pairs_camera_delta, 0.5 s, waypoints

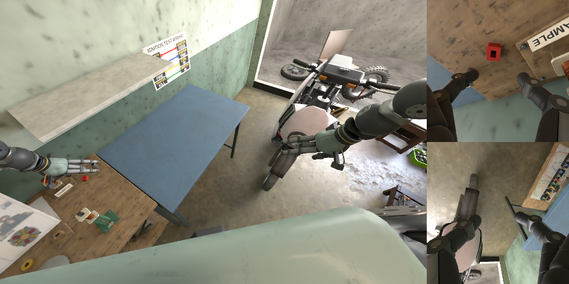R 361 49 544, -12 44 89, -97 -24 -1, 46, tips 0 -32 145, 23 103 129, 0 31 147, -23 103 129. L -667 150 690, -1 40 91, -95 27 -13, 52, tips 0 36 145, 23 -102 130, 0 -34 147, -23 -100 131. Base. Head -10 53. Camera 1515, 0 -60 -80

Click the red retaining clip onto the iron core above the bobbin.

R: position x=+0 y=+0 z=+0 grip=+1 thumb thumb_x=+0 thumb_y=-1 thumb_z=+0 index index_x=+0 index_y=+0 index_z=+0 middle middle_x=+0 middle_y=+0 middle_z=+0 ring ring_x=+0 ring_y=+0 ring_z=+0 | L: position x=+15 y=+8 z=-5 rotation rx=-0.5 ry=+1.0 rz=+0.7 grip=-2 thumb thumb_x=+0 thumb_y=-1 thumb_z=+0 index index_x=+0 index_y=+0 index_z=+0 middle middle_x=+0 middle_y=+1 middle_z=+0 ring ring_x=+0 ring_y=-1 ring_z=-1 | base forward=+0 left=+0 turn_left=+0.0
